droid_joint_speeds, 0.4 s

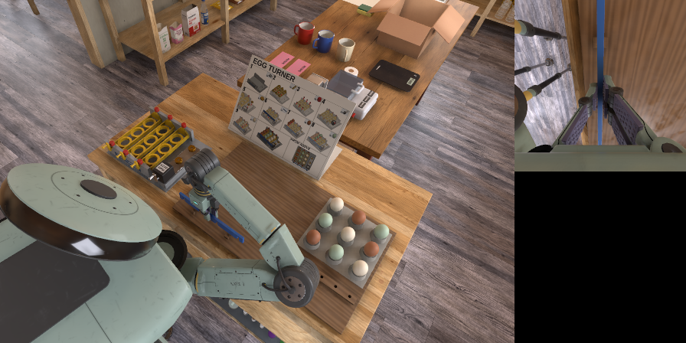R joints 59 106 -44 140 -43 103 -6, 422 68 66, 0 0 -100, 98 17 0, 7. Torso joints 523. Base. Camera 144 -388 985, 44 41 -80, 73 -68 4

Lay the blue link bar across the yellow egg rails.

[-0.36, 0.50, 0.08, -0.41, 0.26, -0.09, 0.20, 1.00, 0.000, 0.000, 0.000, 0.000]
